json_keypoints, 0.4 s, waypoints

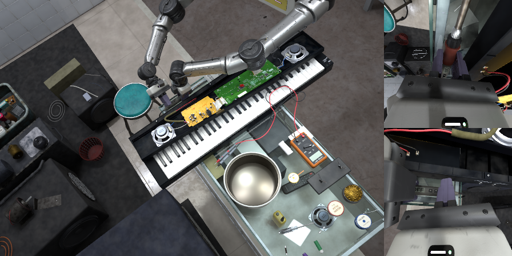R 733 -88 46, 22 80 -56, 95 -6 29, 0. L 649 -69 18, 15 6 -99, 22 97 9, 22. Base. Camera 1081 688 1476, -20 -38 -90, -65 74 -16
{"right": {"points": [706.2, -183.3, 113.5, 723.2, -87.1, 43.1, 742.3, -88.3, 48.9]}, "left": {"points": [631.5, -75.6, 136.9, 654.1, -48.2, 20.3, 644.6, -89.4, 16.5]}, "base": [0.0, 0.0, 0.000]}

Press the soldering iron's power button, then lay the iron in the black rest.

{"right": {"points": [682.8, -270.5, 182.1, 699.8, -174.3, 111.5, 718.9, -175.5, 117.4]}, "left": {"points": [631.4, -75.6, 136.9, 651.5, -59.1, 19.3, 647.0, -78.8, 17.5]}}
